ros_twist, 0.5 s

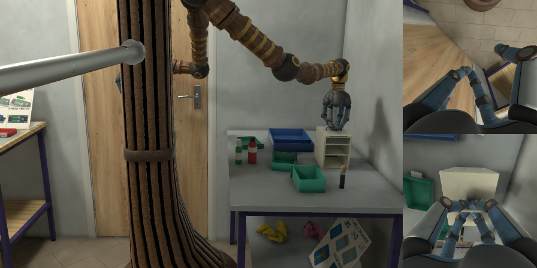R 738 108 979, 0 -1 -100, 67 -74 0, 3, tips 0 -13 176, 9 -1 176, -1 10 176, -10 -1 176. L -284 537 1040, 0 0 -100, -5 -100 0, 150, tips 0 85 178, 8 0 181, 0 -85 179, -4 0 181. Base. Camera 43 -1639 1460, 4 96 -28, 100 -4 -1

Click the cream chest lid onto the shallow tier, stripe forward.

right_twist: {linear: {x: 0.000, y: 0.000, z: 0.000}, angular: {x: 0.00, y: 0.00, z: 0.00}}
right_gripper: {position: 0.015}
right_thumb: {thumb_x: 0.000, thumb_y: -0.040, thumb_z: 0.015}
right_index: {index_x: 0.053, index_y: -0.002, index_z: 0.031}
right_middle: {middle_x: 0.000, middle_y: 0.053, middle_z: 0.031}
right_ring: {ring_x: -0.054, ring_y: -0.001, ring_z: 0.031}
left_twist: {linear: {x: -0.001, y: 0.000, z: 0.000}, angular: {x: 0.00, y: 0.00, z: 0.00}}
left_gripper: {position: 0.150}
left_thumb: {thumb_x: 0.000, thumb_y: 0.000, thumb_z: 0.000}
left_index: {index_x: 0.000, index_y: 0.000, index_z: 0.000}
left_middle: {middle_x: 0.000, middle_y: 0.000, middle_z: 0.000}
left_ring: {ring_x: 0.000, ring_y: 0.000, ring_z: 0.000}
cmd_vel: {linear: {x: 0.000, y: 0.000}, angular: {z: 0.000}}
